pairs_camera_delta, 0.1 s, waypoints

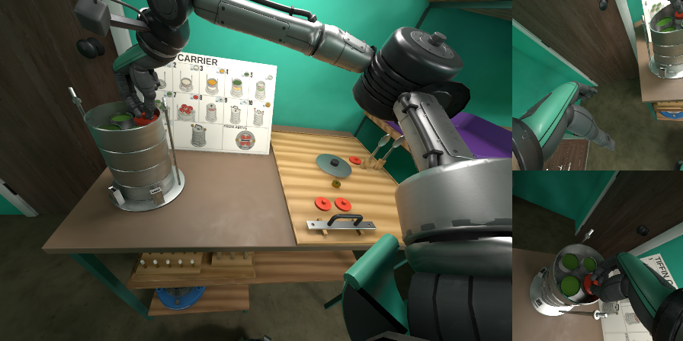R -235 -124 385, -15 72 68, -89 -40 23, 6, tips 15 38 124, 24 57 125, 7 60 125, -10 43 56, -22 42 51. L -416 27 104, -14 74 65, 56 61 -57, 96, tips 15 12 123, 21 -106 124, 4 -106 125, -13 -107 122, -28 -104 102. Base. Head -35 29. Camera 395, 14 -74 -65

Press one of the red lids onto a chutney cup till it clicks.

R: position x=+0 y=+0 z=+0 rotation rx=-0.2 ry=+0.3 rz=-0.4 grip=+6 thumb thumb_x=+0 thumb_y=-4 thumb_z=+0 index index_x=+0 index_y=+5 index_z=+0 middle middle_x=+0 middle_y=+5 middle_z=+0 ring ring_x=+0 ring_y=-1 ring_z=+2 little little_x=+1 little_y=-1 little_z=+1 | L: position x=+0 y=+0 z=+0 | base forward=+0 left=+0 turn_left=+0.0 | head pan=+0.1 tilt=+0.0
